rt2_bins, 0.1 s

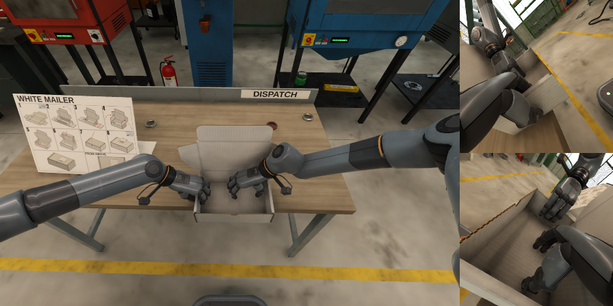R 477 -56 818, 1 1 -100, 2 100 1, 65, tips 17 4 123, 27 85 125, 6 88 124, -16 88 121. L 446 110 831, 1 -16 -99, 1 99 -16, 4, tips 16 -38 122, 24 -58 124, 6 -59 124, -14 -60 120. Base. Head 0 50. Camera 124 1 1465, 64 0 -76, 0 -100 0

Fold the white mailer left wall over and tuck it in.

0 128 128 128 128 128 128 84 128 128 128 128 128 128 128 128 128 128 128 128 128 128 127 143 128 129 254 128 128 128 128 128 128 128 128 128 128 128 128 128 128 128 128 128
